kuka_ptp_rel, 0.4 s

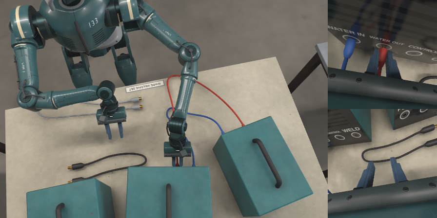R joints 82 4 -81 90 -137 97 85, 532 52 172, 62 -6 -78, -9 -100 0, 36. L joints 78 41 -87 67 -111 42 22, 702 276 81, 65 -13 -75, -20 -98 0, 16. Torso joints 355. Base. Camera 899 196 1323, -35 6 -93, 21 98 -2

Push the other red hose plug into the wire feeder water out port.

R: PTP_REL {A1 -0.06, A2 0.00, A3 -0.01, A4 -0.30, A5 0.02, A6 -0.23, A7 -0.18}
L: PTP_REL {A1 -0.12, A2 -2.39, A3 0.47, A4 -4.22, A5 1.77, A6 -0.27, A7 -2.81}
L: GRIP(0.0)
SET_base({forward -0.3, left -0.1, turn_left 0.04})
